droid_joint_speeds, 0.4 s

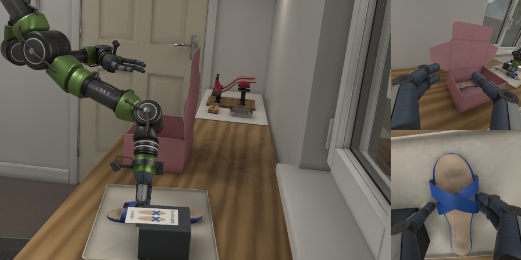R joints 23 33 40 -42 -62 -97, 592 -504 24, -1 0 -100, -2 100 0, 80, tips 0 -49 146, 12 48 146, -12 49 147. L joints 33 -11 105 87 -104 6, 496 211 269, 86 -51 -9, -51 -86 0, 59, tips 0 39 145, 12 -38 146, -12 -38 146. Torso joints 690. Base. Camera 657 -1600 555, 5 96 -27, 100 -2 9

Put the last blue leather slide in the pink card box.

[0.00, 0.00, 0.00, 0.00, 0.00, 0.00, 0.43, 0.000, 0.007, -0.004, 0.000, -0.020, 0.000, 0.000, -0.001, 0.000, 0.00, 0.00, 0.00, 0.00, 0.00, 0.00, 0.53, 0.000, 0.000, 0.000, 0.000, 0.000, 0.000, 0.000, 0.000, 0.000, 0.000, 0.000, 0.000, 0.000]
